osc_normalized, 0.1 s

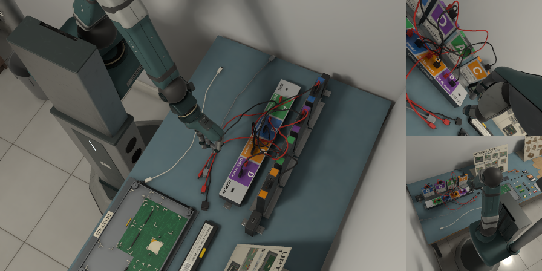R -50 -430 181, -23 -1 -97, 3 -100 0, 7, tips 15 31 125, 15 63 125, 7 44 75. Base. Camera -520 -782 1431, 35 28 -89, 49 -87 -7

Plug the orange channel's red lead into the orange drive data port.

[-0.040, 0.056, -0.119, 0.001, 0.034, 0.003, 0.84, 0.000, 0.000, 0.000, 0.000, 0.000, 0.000, 0.000, 0.000, 0.000, 0.000, 0.000, 0.000]
